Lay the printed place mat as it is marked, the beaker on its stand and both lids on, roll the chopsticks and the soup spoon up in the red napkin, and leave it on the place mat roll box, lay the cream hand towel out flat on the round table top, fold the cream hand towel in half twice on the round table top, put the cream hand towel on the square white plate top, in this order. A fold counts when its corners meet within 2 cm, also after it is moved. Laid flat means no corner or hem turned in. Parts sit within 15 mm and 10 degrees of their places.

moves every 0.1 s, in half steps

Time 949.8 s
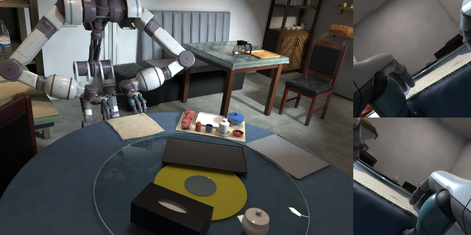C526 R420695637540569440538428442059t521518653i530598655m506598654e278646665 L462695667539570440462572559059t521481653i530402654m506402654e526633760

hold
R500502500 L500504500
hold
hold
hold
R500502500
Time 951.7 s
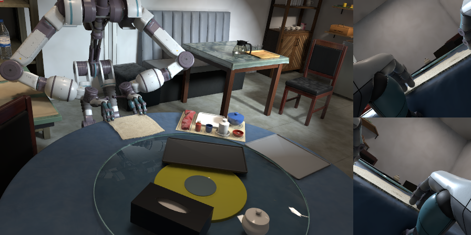C526 R420698637540569440538428442059t521518653i530598655m506598654e279646665 L462698667539570440462572559059t521481653i530402654m506402654e525634760

hold
hold
hold
L500502500
L500504500
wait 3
L500502500
L500504500
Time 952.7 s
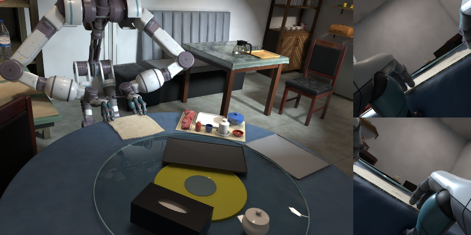C526 R420698637540569440538428442059t521518653i530598655m506598654e279646666 L462698667539570440462572559059t521481653i530402654m506402654e525634760

Li500501500
hold
Lm500501501
hold
Lm500502501
R500502500
Li500502501
R500502500
R500504500 L500504500m500502499
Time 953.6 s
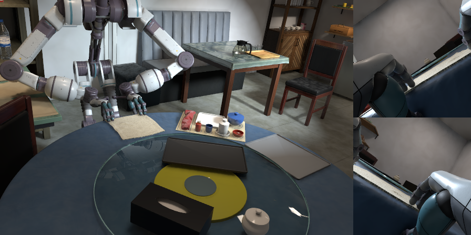C526 R420698637540569440538428442059t521518653i530598655m506598654e279646666 L462698667540569440462572558059t521482653i530402655m506402655e525634760

R498504504 L499504503
R497504507 L499504506
R494502509m500499500 L495504508i500502499
R492502510i500498500m500498500 L493504512
R490502514 L490502514e499504498
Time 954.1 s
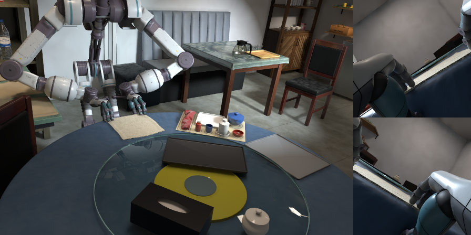C526 R419698638540569440538428442061t521518653i530600655m506600655e278647667 L461699668539569440462572558060t521482653i530401655m506401655e524635761

R490502514 L491502515e499504498
R492502513i500497500m500497500 L492502513e497504499
R492500513 L492502513m500504499e495504503
R492502513m500496499 L492502513e495508508
R490502514i499497499e497498502 L493502514e494512516
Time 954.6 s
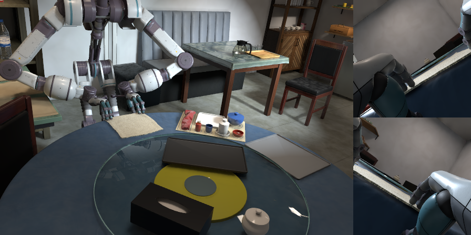C526 R417698642540569440538428442060t521518653i530599655m506599655e276646668 L459699671539569440462572558060t521482653i530401655m506401654e524636761

R490502514e497498502 L493502514i499503500e494514523
R492500513i500496499e497498502 L492502513e491514527
R493502512i500497500m501497500e498500504 L493504512m500503500e493514522
R494502509 L495502508
Li500503499
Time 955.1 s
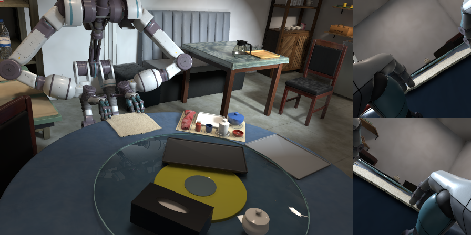C526 R415698645540569440538428442059t521518653i529597654m506598654e275646668 L457699674540569440462572558060t521482653i529402655m506401654e523639766

Rm500497500 L498502501
Li501503500m500504500
hold
Ri500498500
Rt500502500m499496499 Lt501498500i500503500m500502499
R502502499t501502500i500499500m499498499 L500502500i500502500
R502500499t501506500i500496500m500497500 L501500497t501493500i500505500m500503499
R502498496t500502500i500497500m500497500 L501498497t500498500i500503500m500504500
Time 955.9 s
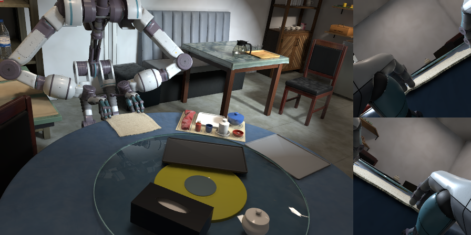C526 R415698645540569440538428442056t521520653i529597654m506597654e275646668 L457698674540569440462572558056t522479653i530403655m506402654e523639766

R502496496t500504500i500495500m500495500 L502496496t500496500i500505500m500505500
R502496496t500503500i500495500m500495500 L502496496i500505500m500505500
R502496496t500504500i500495500m500495500 L501496494t500497500i500505500m500505500
R502496496t500503500i500495500m500495500 L502496496t500497500i500505500m500505500
R502496496t500503500i500495500m500495500 L502496496t500497500i500506500m500505500
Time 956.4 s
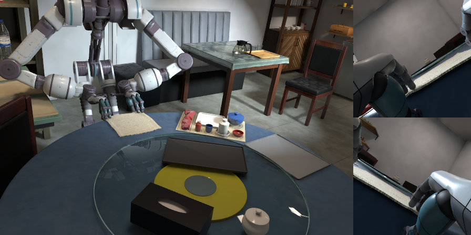C526 R415697644540569440538428442044t522526653i529590655m506590655e275646668 L458697673539570440462572559045t522474653i530409655m506409655e523638766

R502496496t500503500i500495500m500495500 L502496496t499497500i500506500m500505500
R502496496t500503500i500495500m500494500 L502498496t499497500i500506500m500505500
R502498496t500504500i500495500m500495500 L502498496t500497501i500505500m500505500
R502498496i500494500m500494500 L502496496t500497500i500506499m500506499
R502498496t499504500 L502496496t500496500m500506500
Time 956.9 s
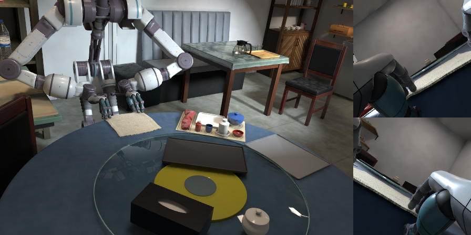C526 R416696643540569440538428442033t522530653i529584655m506584655e275645667 L458696672539570440462572559034t521470653i530416655m506415655e524637766

R502496496t499504500i500494499m500494499 L502498496t500495500i500506500m500506500
R502496496t500504500m500495499 L502498496i500505500m500505500
R502496496t500504500i500494500m500494499 L502496496t500496500i500506500m500506500
R502494496t500504500m500495500 L502494496t500495500m500506500
R502492496t500504500i500495500m500494500 L503492498t500495500i500506500m500506500
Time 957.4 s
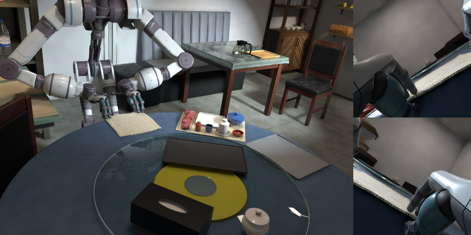C526 R416694642540569440538428442020t521537653i529577655m505578655e275645667 L459694671539570440462572559020t522463653i530423655m505422655e524637766

R502490496t500504500i500495500m500495500 L502492499t500495500m500505499
R501490497t500504500i500495499m500495499 L502490499t500495500i500505500m500505499
R501490497t500504500i500496500m500496500 L501490497t500495499i500504499m500505499e503494493
R502490499500502500500t500504500i500496500m500495500 L501488497i500504499m500502499e503492493
R502490499t500504500i500495500m500495500 L501490497t501489496i500509497m501504498e501494494
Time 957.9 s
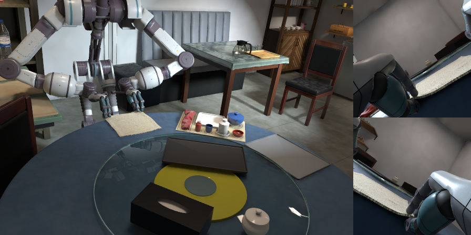C526 R417692642539569440538428442007t522543653i529570655m505570655e275645666 L459692671539570440462572559006t522456653i530430654m505429654e525635766

R502490499t500504500i500494500m500494500 L503490498t501483494i500512495m501506497
Rt500504500i500494500m500494500 Lt502483494i500511496
Rt500505500i500494500m500494500
R500500500t500505500i500494499m500495500
Rt500507499 Li499512496
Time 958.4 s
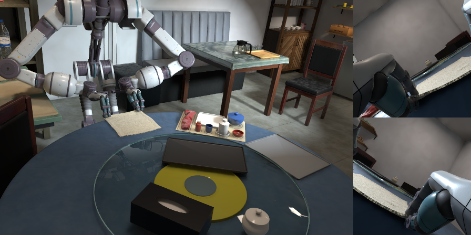C526 R417691642539570440538428441000t522545654i530565656m505562656e275644666 L460691670539570440462572559000t522452651i530432654m506433652e526635766

Rt500509497i500492497m501496498 Lt501484494m500503499
Rt501518494i500487495m501494496
Rt502525491i499482493m501492495 Lm500503499
Rt502526491m501492496 Li499512495m500503499
hold
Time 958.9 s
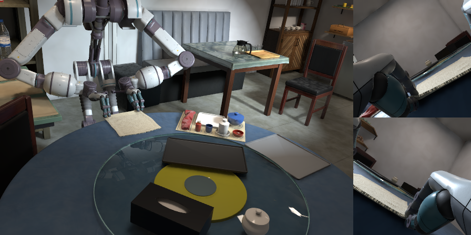C526 R417690641539569440538428442000t521546654i530563655m506561655e275644666 L460691670539570440462572559000t522452652i530432654m506433652e526635766

Ri499483493
R500500500 Lm500503499
R500498500 L500498500
R500494500 L500494500t502483494
R499490498501500502500 L502490499
R501488497 L503488498501498502500
R501486497503500501500e500490488 L503486498
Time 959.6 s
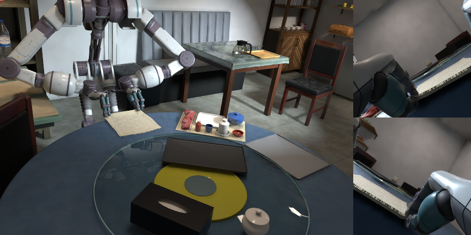C526 R417689641539570440538429441000t521546654i530563655m507561655e275644666 L460689670539570440462571559000t522452652i530432654m506434653e526634766

R502484496504500502500 L502484496503500501500
R503482493505500504500 L504482495504500502500
R505482492508500505500 L506482491505500504500
R507480488508500505500 L508480490506500506500
R508478487509500506500 L510480489508500505500e514478493
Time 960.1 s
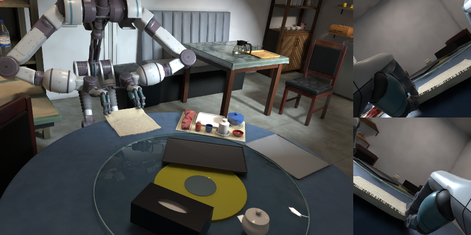C526 R418684640537574444540433438000t521546654i530563655m507561655e276642663 L461685669537573443460568561000t521452652i530432654m506434653e528632766

R508480487509500506500 L508480487510500505500
R507480486509500506500 L508478487510500505500
R507480486509500506500 L510478486510500508500
R509480485512500507500 L510478486510500508500
R511482483512500507500 L511480483512500507500
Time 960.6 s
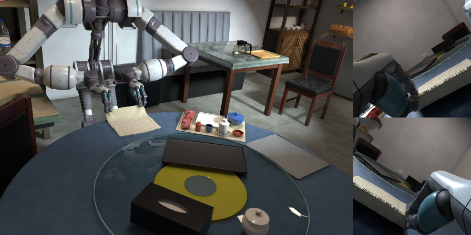C526 R420680637532580450544441432000t521546654i530563655m507561655e277639658 L463680666533580450456560567000t521452652i530432654m506434652e531626765

R511480481512500507500 L512482482512500507500
R511482481513500508500 L514482481512500507500m500503499e515472490
R515482479513500508500 L514482481513500508500
R515482479513500508500e520484468 L514480477513502508500i499513495
R515484479513500508500 L515482479513500508500
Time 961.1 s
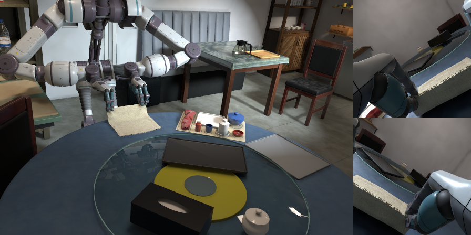C526 R423676632527587459547451426000t521546654i530563655m507561655e282636652 L466676661527587459452550573000t521452652i530432654m506434652e534620763

R515482479513500508500 L515482479513500508500
R515484479513500508500 L515484479513500508500
R514486477513500508500 L515484476513500508500
R515490476514500510500 L515488476513500508500e510472486
R517492475514500510500 L517490475515500509500
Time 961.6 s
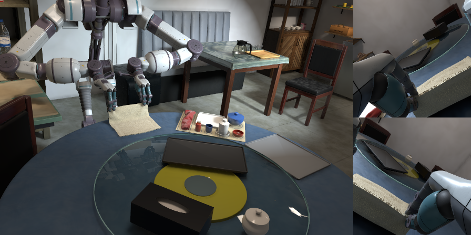C526 R427672627520593470550464422000t521546654i530563655m507561655e287633646 L469672656521593469449538577000t521452652i529433654m506434652e537614760

R516492473514500510500 L519492474515500509500
R517496475514500510500 L517496475515502509500
R513496480512500507500 L513496480510502508500
L508496490505500504500
hold
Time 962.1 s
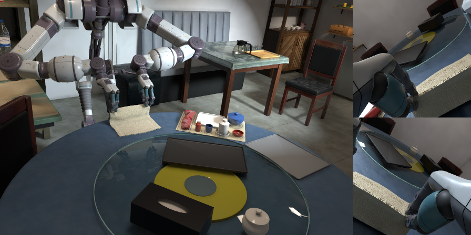C526 R430671622514597479552475419000t521546654i530562655m507561655e293631641 L473671651515597478447526581000t521452652i529433654m506434652e538610758

hold
hold
hold
R507500488505500504500e512490485 L508500490505500504500
R515500479512500507500 L515498479512500507500
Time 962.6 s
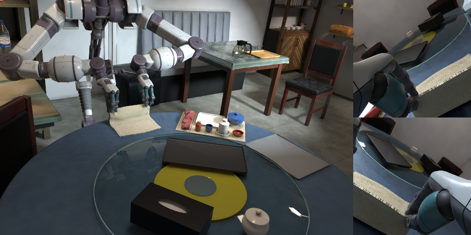C526 R430671622513597480553476418000t521546654i530562655m507561655e293631640 L473671651514597479447525581000t521452652i529433654m506434652e539609757

R517500472514500510500 L517498472515500509500e507476481
R517504475514500510500 L519504474515500509500e505478482
R515506476513500508500 L517506475513500508500e503482486
R515508476513500508500 L515508476513500508500
R515510476513500508500 L515508476513500508500
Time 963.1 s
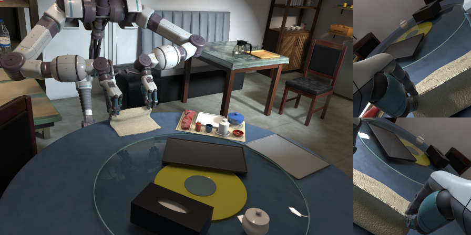C526 R434672616505599491554490416000t521546654i530562655m507561655e301628635 L477672644506599491445511583000t521452652i529433654m506435652e539605753

R515512476514500507500 L515512476514500510500
R515512476513500508500 L518514476513500508500
R515512476513500508500 L516512477513500508500
R515512479513498508500 L515512479512502507500t502482494
R513512480512500507500 L515512479510500508500
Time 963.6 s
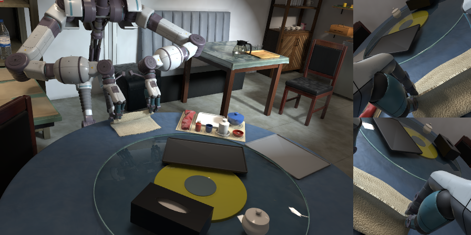C526 R438675610498600503554504416000t521546654i530562655m507561655e308628632 L480675639499600503445497584000t521453652i529433654m506435652e539604749

R511514481509500506500 L513514480510500508500m500503499e498492482
R511514483508500505500 L512514482509500506500t502482493i500513495
R511514483508500505500 L512514482508500505500
R511516483508500505500e521494491 L511516483508500505500
R511516483509500506500 L511514483508500505500t502481493
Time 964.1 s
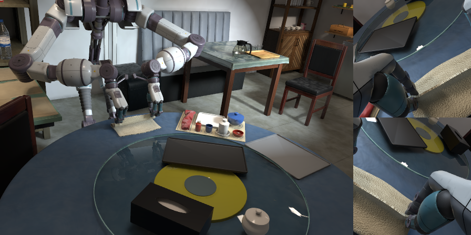C526 R440679606493599511554513417000t521546654i530562655m507561654e314628630 L483679635493599511446487583000t521452652i530433654m505435652e538603745

R511514483508500505500 L511514483508500505500
R511514483508500505500 L511516483508500505500
R509514485505500504500 L510514486506500506500
R508512487505500504500 L508512487505500504500
R508512490 L508512487504500502500
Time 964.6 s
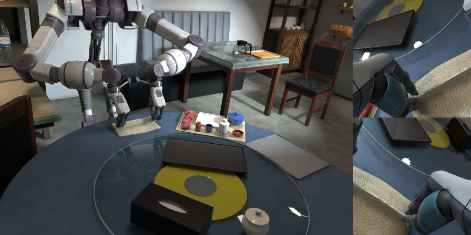C526 R443683603489598517553520418000t521546654i530562655m507561654e319627629 L486683631489598517446480582000t522452652i530433654m505435652e536603741

R507512488504500502500 L508512487
R507512488 L507512488501500502500
R507510488501500502500 L508512490504500502500
R508510490501500502500 L508510490
R506510491 L506510491
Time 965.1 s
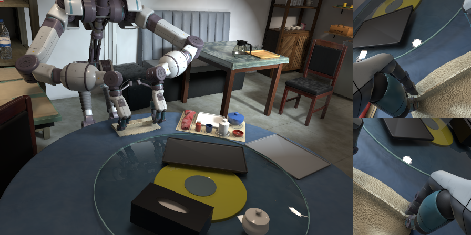C526 R444685600487597519553523418000t521545654i530562655m507561654e323628629 L487685629488597520447477581000t522452652i530433654m505435652e535604739

R505508492503500501500 L505510492501500502500
R503506493 L503506493
R501504494 L502502496
hold
hold
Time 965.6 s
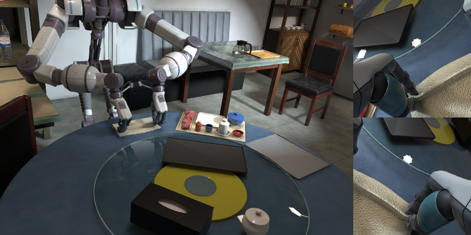C526 R445687599487597521553524419000t521545654i530562655m507561654e324628629 L488687627487597520447476581000t521452652i530433654m505435652e534605738

hold
R502502499 L502502499
R501504497498500501500 L502504496
R502506496497500499500 L504506495499500498500e501496497
R503506493496500498500 L504506495496500498500
L502506496
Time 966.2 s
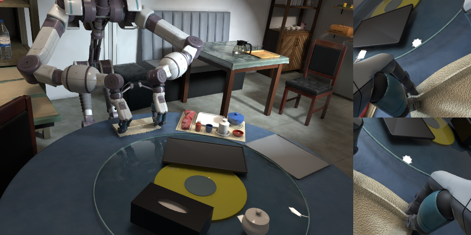C526 R446688598488597519553523418000t521545654i530562655m507561654e324629629 L489688626488597519447477581000t522452652i530433654m505435652e534605738

R502504496496500498500i499484493 L503504498496500498500m501503499
R502504496495500496500t502519493i499490495m500497497 L503502498495500496500t501486496i500509497m501501500
R501502497491500494500t501512497i499497498m499501499 L503502498491500494500t500496499i500502499m500497501
R501500497488500493500t500502499i499505500m499507500 L501500497488500493500t500504500i500494500m500492501
R501500497488500493500t500503499i500502499m500504500 L501500497488500493500t500503500i499497500m500495501
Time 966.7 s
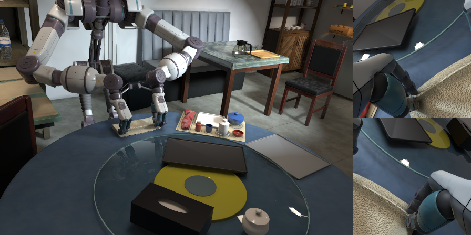C526 R446688597491599513553516417000t521547654i530566655m506565654e322630630 L490689625491599513446484583001t522453653i530431654m506431653e534606739

R502500496488500493500t500499499i500504499m500507500 L502500496488500493500t500507501i500494500m500494501
R503498498488500493500t501500500i500502499m500504500 L502500496488500493500t500504501m500497501
R503500498489498490500t500497500i500505499m500506500 L502498496488500493500t500506500i500494500m500495500
R502500499489500490500i500503500m500502500e483502504 L502498499490500492500t500501500i500498500m500499500
R501500497488500493500t500494500i500505501m500504500 L502500499489500490500t500504500i500497500m500496500
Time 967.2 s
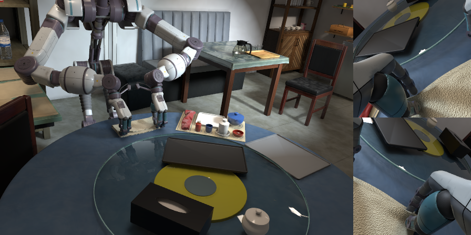C526 R447688596498600504554504416006t521545653i530572654m506573654e318631632 L490688624498600504445495584016t521460653i530424654m506424654e534608742

R502496496488500493500t500496500i500501501m500501500 L501500497488500493500t500502500m500498500e502502506
R502500496491500494500t500495500i500504500m500504500 L502500496490500495500t500505500i500495500m500495500
R502500496495500496500t500499500i500501500m500501500 L504498495t500502500i500498500m500498500
R502502496496500498500t500496500i500504500m500504500 L502500496496500498500t500504500i500496500m500496500
R504500495t500499500i500501500m500501500 L503498493t500502500i500499500m500498500
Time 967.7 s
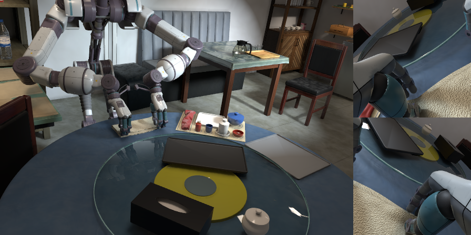C526 R448688594502600497554496416016t521540653i530576655m506576654e317632632 L491688623502600497445504584024t521464653i530419654m506420654e535608743

R504502495t500496500i500504500m500504500 L504500495499500498500t500505500i500495500m500495500
R504498495499500498500t500493500i500507500m500507500 L504500495499500498500t500507500i500493500m500493500
R502498496t501488500i500510500m500510500 L502498496t500507500m500493500
R501496497t501489500i500509500m500509500 L500494500m500496500
R500492500t500494500 L500488500i500498500
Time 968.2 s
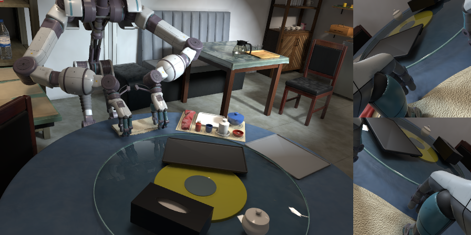C526 R448688593503600496554495416035t521530653i530585655m506586654e317632632 L492688622503600496445505584040t521472653i530412654m506411654e534608742

R498486501 L500486500
R500482500 L500482500
R500482500t500501500 L500482500
R499482503 L501482504
R496480505498500501500 L499480510499500498500
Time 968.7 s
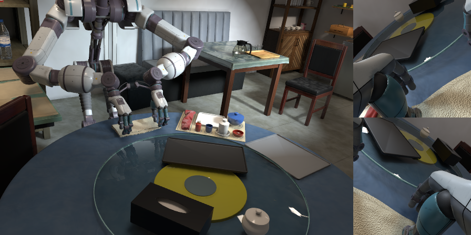C526 R448684593503600496554495416042t521527653i530589655m506589654e317631632 L492683622503600496445505584042t521473653i530411654m506411654e535607743

R492478510497500499500 L500478519496500498500
R490476514496500498500 L499476524496500498500e513486520
R485476517496500498500 L500478526496500498500
R485476517496500498500 L500476526496500498500
R483478518496500498500 L500478526496500498500
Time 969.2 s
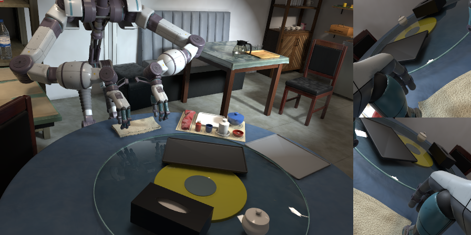C526 R445678597505600493554491416041t522527653i530589655m506589654e313630632 L492677628505600492445509583042t521473653i530411654m506411654e538604748

R486476519496500498500e478490500 L501476528496500498500
R484476520496500498500 L501476528496500498500
R484476520496500498500 L501478528496500498500
R486480519496500498500 L500480526498500497500
R488480515496500498500 L499480524498500497500
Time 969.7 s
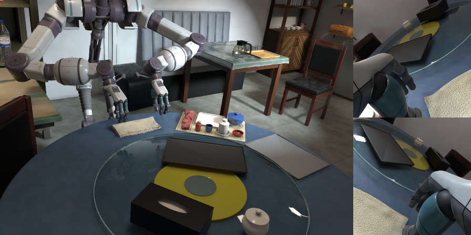C526 R442672601507599489554487417041t522527653i530589655m506589654e307628633 L492672634507599489446513583042t521473653i530411654m506411654e541602755

R490486511 L502484518
R493490507499500498500 L500490512497500499500
hold
hold
hold
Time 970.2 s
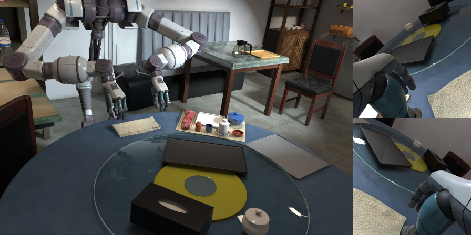C526 R440669603508599488554485417041t522527653i530589655m506589654e305628633 L492669637508599487446515583042t521473653i530411654m506411654e541602758

R502500503 L502500503
R505500508 L503498508
R509500513 L504498514
R514500517 L508496519499500498500e506490517
R516500521 L514496525e510488527
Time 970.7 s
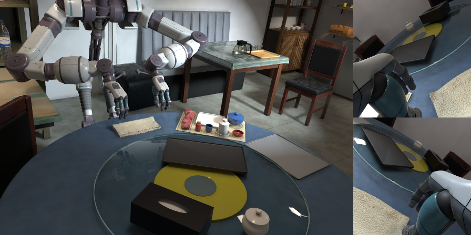C526 R442669606508599488554485417041t522527653i530589655m506589654e307629633 L493669640509599487446516583042t521473653i530411654m506411654e542601760

R518500524 L515494531496500498500e510488534
R520500527 L516496535496500498500
R521500529e523506499 L516494535496500498500
R520500527 L517494534
R519500526t500502500i500498500m500498500 L517496534497500499500
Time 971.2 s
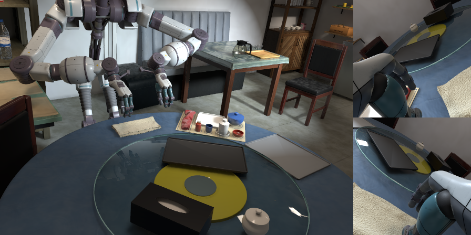C526 R447669612509599487554485417041t522527653i530589655m506589654e312631633 L498667649511598484446519582042t521473653i530411654m506411654e545598770

R520504527t500501500i500499500m501500500 L517496534496500498500
R521504529t500506499i500496499m500498499 L516494535
R524504530501500502500t500501500i500499500m500499500 L516494535498500497500
R526506529t500501500 L517494534498500497500
R526508529504500502500t500507499i500496500m500498500 L517496534496500498500
